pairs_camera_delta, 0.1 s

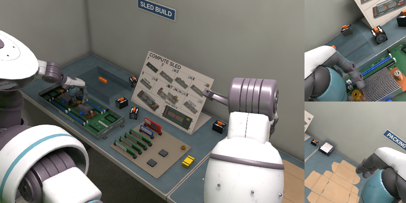R 252 113 857, -2 80 60, 67 -44 60, 119, tips 21 -14 152, 30 130 154, 6 130 155. L -392 -5 1769, -2 79 61, -66 44 -60, 0, tips 4 -44 153, 39 -72 155, 9 -56 92. Base. Camera 1133, 2 -80 -60

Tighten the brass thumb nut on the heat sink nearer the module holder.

R: position x=+0 y=+0 z=+0 thumb thumb_x=+0 thumb_y=+0 thumb_z=+0 index index_x=+0 index_y=+0 index_z=+0 | L: position x=+0 y=+0 z=+0 grip=+12 thumb thumb_x=+13 thumb_y=+9 thumb_z=+0 index index_x=-12 index_y=-9 index_z=+0 middle middle_x=+0 middle_y=+0 middle_z=+0 | base forward=+0 left=+0 turn_left=+0.0
